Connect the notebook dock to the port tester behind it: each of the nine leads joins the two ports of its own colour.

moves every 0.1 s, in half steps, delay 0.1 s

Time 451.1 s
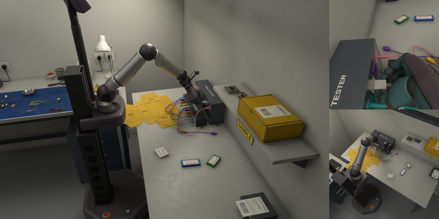C532 R559713606566575510495517402013t512527624i516566626m507543567r490543559l478541553e473615586

R487466495495494503500m500500502r500498503l500499504
R478462493493490507500m500500502r500498503
R468462493487482513500t501500500r500500502l500500502
R461466493484476519500m500500502r500500502
R457472491480472521500m500501502
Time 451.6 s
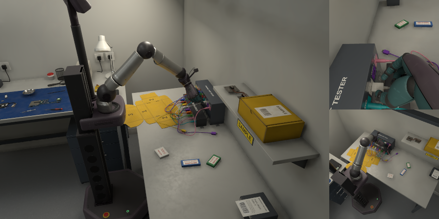C532 R557708606563577510499514401013t514527624i515567626m507542572r490540564l478539559e469611584

R457474491479472519500
R462480490480476516500
R471484493485482513500m499500501
R482490495491488508500
R491494497495494503500
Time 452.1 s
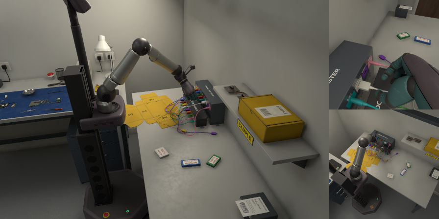C532 R549704604551585509515502401013t515527624i515567626m507543574r490540566l479539559e464606582

hold
hold
R499498498500500500500
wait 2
R509508499
R521516502
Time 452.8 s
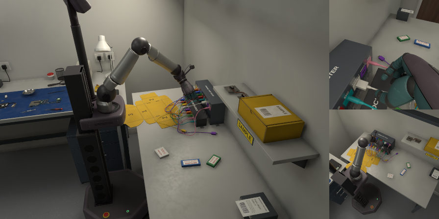C532 R548703604549587509518500402013t515527624i515567626m506543574r490540566l479539559e463605581

R534528503
R538534506
R529538504
R516538501
R506532498
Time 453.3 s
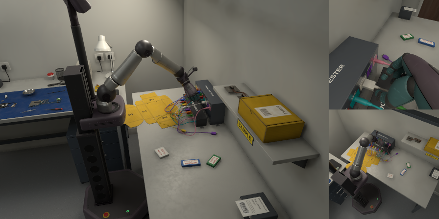C532 R553708605549587509518500402013t515527624i515567626m506543574r490540566l479539559e468610583

R501524497
R501514497
hold
hold
Rt500505500i500494500
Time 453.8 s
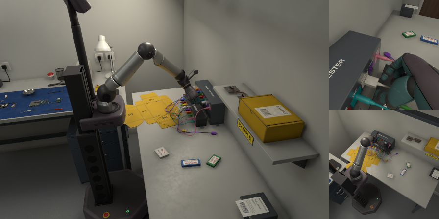C532 R554713605549587509518500402013t515527624i515567626m506543574r490540566l479539559e471613584

hold
Rt500505500i501493500
Rt500504500i501494500
Rt500504500
Rt500504500
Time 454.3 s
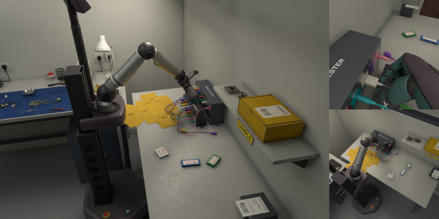C532 R554713605549587509518500402003t515533624i516559626m506543574r490540566l479539559e471613584

Rt500503499i500495498
Rt501507498i501491497m500500498r500500498l500500498
Rt500501500i500501500m500501500r499500500l501500500
R502498499i500501500l500500501
R504498499t500506498i501494498m501500500r500501500l501500500
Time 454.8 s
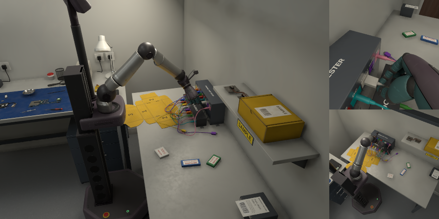C532 R554713605549587509518500402000t515537624i516556625m506544573r490540565l479539559e471613584

R509498503t501512496i502487496m501500497r500500497l500500497
R513498505t501512495i502487495l501500497
R518498509t502511496m500500497r500500497
R523498513t503508497i502490496m500500497r500500497l501501498
R526496514t503508498m500500497l500500498
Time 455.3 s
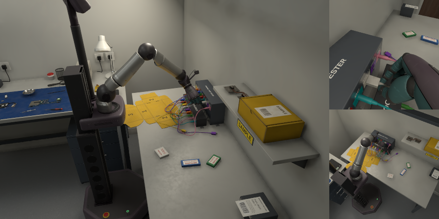C532 R555714606549587508517500401000t513539623i516555625m507544570r490540562l479539556e472614584

R529496514t503511497i502486495m500500497r500500497l500500498
Rt504512496i503485494m500500497r500501497l500500498
Rm500500497l500501498
Rt504509497i503486495m500500497r500501498l500501498
Rt503507498i502487496m500500497r500501498l500501498
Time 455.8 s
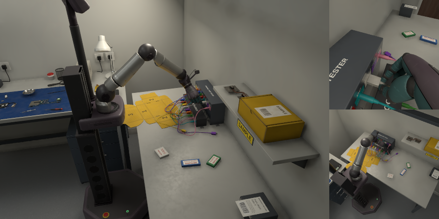C532 R556713607548587507516499401000t513541623i516556625m507544566r490541558l478540553e473615585

Ri502488496m500501498
Rt503506498r500501499l500501499
Rt503504499i502490497r499502499
R519498504t503502500i501491498r499501500
R510498500i501492498m500500501l501500501
R501500494t503502500i501492498r500500502l501499501
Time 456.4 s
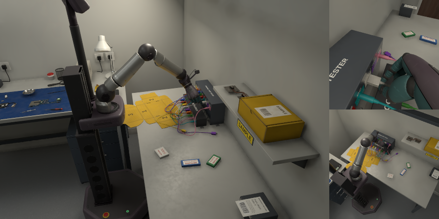C532 R556713607548587507516499401000t513540623i516557626m507545563r490543556l478542551e473615585

R494500492i501493498m500500502r500500502
R494500495t502500500i501496499m500499503l500500501
Rt502496500i500502499m499500504r500500502l501498503
Rt501494501i499506500m499500505r500497505l500499504
R498498497i499506500m500500503r500499504
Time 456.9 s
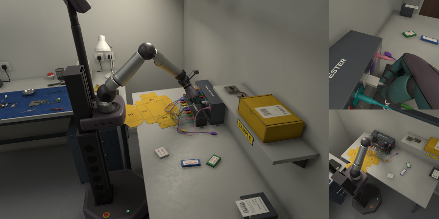C532 R555714606549587509517500402000t515537624i516556625m506545567r490542559l479540554e472613584

Rt500495500i499506500m500500503l500500502
Rt500498500i499505500m500500502r500500502l500500502
Ri500502500m500500502r500500502
Rt500499500m500500502r500500502l500500502
R496488498r500500502
R491476497t500497500i499503500m500499501l501500501
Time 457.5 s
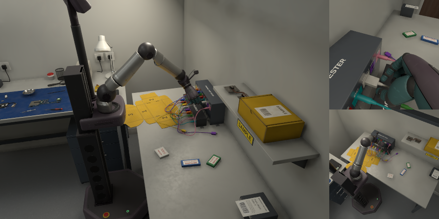C532 R555713606549587509518500402007t515532624i516562625m506545572r490541564l478540558e471613584

R477460494m500499501
R463448492t500497500i499503500
R454448490i500502500l500499501
R454458490
R465474492
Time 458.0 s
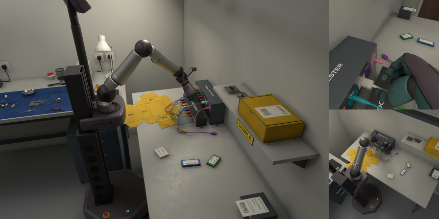C532 R551706605550586509518500402012t515528624i515565625m506544574r490541566l479539559e466608582

hold
hold
hold
hold
R499498488500502500500
R502496474500504500500t500499500i500501500
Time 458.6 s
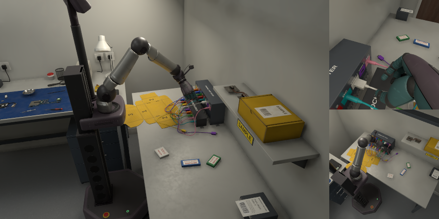C532 R547703604549587509518500402012t515528624i515566625m506544574r490541566l478539560e463605581

R508496448500508500500
R513494423500512500500t501498500i500502500
R517492398500518500500
R522492380500522500500t500498500
R528500371500526500500i500501500
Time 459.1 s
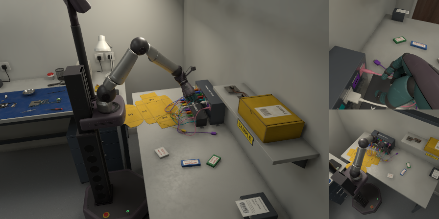C532 R548703595550587506512500401015t515526624i515567625m506544574r490541566l478539560e462604578

R533512368500528500500e518514470
R537528373500530500500
R541540382502530499500
R539556398502530499500
R534570419502526499500
